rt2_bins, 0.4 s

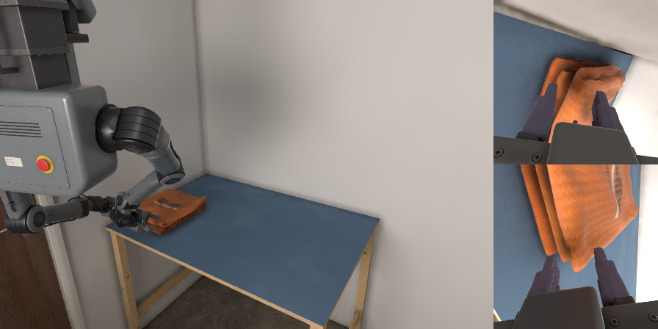R 482 11 78, 78 -25 -58, 55 -18 82, 45. L 567 222 77, 80 -14 -58, 57 -10 82, 45. Base. Camera -723 -718 892, 91 21 -37, 22 -97 -1

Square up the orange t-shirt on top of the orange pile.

0 129 126 143 132 143 128 163 128 126 143 130 143 128 163 128 128 128
